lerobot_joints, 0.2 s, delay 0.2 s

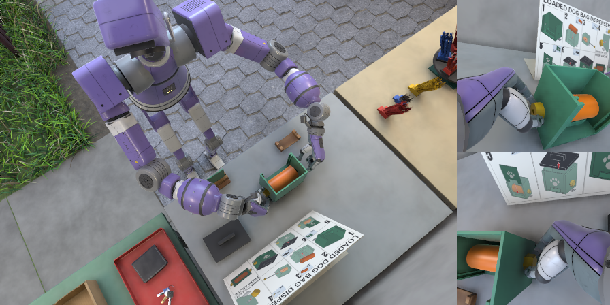R joints 71 10 -45 63 63 -72 60, 557 66 889, -43 71 -56, 78 -2 -63, 10, tips 15 30 124, 15 66 125, 6 45 63, -10 43 56. L joints 45 46 -23 78 98 -46 1, 558 242 890, 1 -74 -67, -100 2 -3, 13, tips 15 -27 124, 15 -64 125, 6 -45 63, -10 -43 56. Torso joints 465. Base. Camera 759 -143 2037, -34 16 -93, 58 81 -7
{"right_j1.pos": 70.9, "right_j2.pos": 9.7, "right_j3.pos": -44.9, "right_j4.pos": 63.4, "right_j5.pos": 62.7, "right_j6.pos": -71.8, "right_j7.pos": 60.3, "right_grip.pos": 11, "right_thumb_x.pos": 14.7, "right_thumb_y.pos": 29.9, "right_thumb_z.pos": 124.0, "right_index_x.pos": 14.9, "right_index_y.pos": 65.5, "right_index_z.pos": 124.8, "right_middle_x.pos": 6.4, "right_middle_y.pos": 44.6, "right_middle_z.pos": 62.8, "right_ring_x.pos": -10.2, "right_ring_y.pos": 42.8, "right_ring_z.pos": 55.8, "left_j1.pos": 44.9, "left_j2.pos": 46.3, "left_j3.pos": -23.4, "left_j4.pos": 77.8, "left_j5.pos": 97.7, "left_j6.pos": -46.1, "left_j7.pos": 0.8, "left_grip.pos": 13, "left_thumb_x.pos": 15.4, "left_thumb_y.pos": -27.0, "left_thumb_z.pos": 123.9, "left_index_x.pos": 15.3, "left_index_y.pos": -64.5, "left_index_z.pos": 125.1, "left_middle_x.pos": 6.1, "left_middle_y.pos": -44.7, "left_middle_z.pos": 62.7, "left_ring_x.pos": -10.2, "left_ring_y.pos": -43.0, "left_ring_z.pos": 55.9, "t1.pos": 464.9, "forward.pos": 0.0, "left.pos": 0.0, "turn_left.pos": 0.0}

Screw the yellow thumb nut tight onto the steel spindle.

{"right_j1.pos": 70.9, "right_j2.pos": 9.3, "right_j3.pos": -45.0, "right_j4.pos": 63.1, "right_j5.pos": 62.6, "right_j6.pos": -71.7, "right_j7.pos": 60.4, "right_grip.pos": 0, "right_thumb_x.pos": 21.7, "right_thumb_y.pos": 68.1, "right_thumb_z.pos": 105.9, "right_index_x.pos": 22.4, "right_index_y.pos": 30.0, "right_index_z.pos": 107.0, "right_middle_x.pos": 6.4, "right_middle_y.pos": 44.7, "right_middle_z.pos": 62.8, "right_ring_x.pos": -10.2, "right_ring_y.pos": 42.8, "right_ring_z.pos": 55.8, "left_j1.pos": 35.5, "left_j2.pos": 41.2, "left_j3.pos": -12.7, "left_j4.pos": 79.5, "left_j5.pos": 105.6, "left_j6.pos": -40.2, "left_j7.pos": -22.0, "left_grip.pos": 0, "left_thumb_x.pos": 19.4, "left_thumb_y.pos": -65.5, "left_thumb_z.pos": 106.0, "left_index_x.pos": 22.4, "left_index_y.pos": -27.6, "left_index_z.pos": 106.2, "left_middle_x.pos": 6.1, "left_middle_y.pos": -44.9, "left_middle_z.pos": 62.6, "left_ring_x.pos": -10.2, "left_ring_y.pos": -43.3, "left_ring_z.pos": 56.0, "t1.pos": 464.9, "forward.pos": -0.1, "left.pos": 0.1, "turn_left.pos": 0.0}
